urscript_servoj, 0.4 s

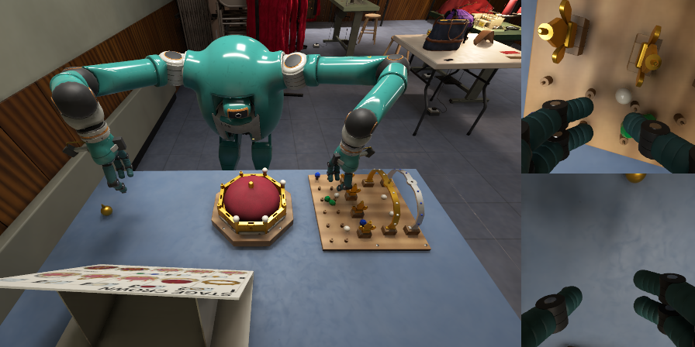R joints 112 65 -64 83 96 -103 -156, 577 -236 970, -1 -1 -100, -94 -34 1, 40, tips 0 -29 146, 12 28 147, -12 28 147. L joints 92 95 -67 107 -77 87 51, 455 375 873, -9 -2 -100, 96 28 -10, 23, tips 0 21 145, 12 -19 146, -12 -19 147. Torso joints 387. Base. Camera 993 180 1421, -72 -7 -70, -8 100 -2
servoj([1.9518, 1.1321, -1.1254, 1.4405, 1.6822, -1.7922, -2.7163]) # right
rq_move(175) # right
set_thumb([0.000, -0.029, 0.146]) # right
set_index([0.012, 0.028, 0.147]) # right
set_middle([-0.012, 0.028, 0.147]) # right
servoj([1.6117, 1.6506, -1.1611, 1.8597, -1.3504, 1.5232, 0.8896]) # left
rq_move(209) # left
set_thumb([0.000, 0.021, 0.145]) # left
set_index([0.012, -0.019, 0.146]) # left
set_middle([-0.012, -0.019, 0.147]) # left
set_torso([0.387])
set_base([0.000, 0.000, 0.0000])

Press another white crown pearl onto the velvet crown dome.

rq_move(174) # right
servoj([1.6044, 1.6155, -1.1703, 1.7779, -1.3604, 1.5337, 1.0715]) # left
set_base([0.000, 0.000, -0.0001])
